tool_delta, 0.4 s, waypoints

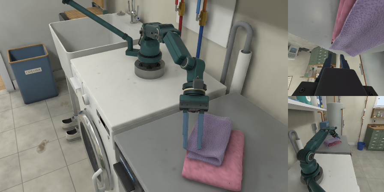R 132 501 463, -9 64 -76, 98 -7 -18, 26. Camera 595, 0 59 81, 100 0 0

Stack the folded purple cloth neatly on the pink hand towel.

R505498518500500500500
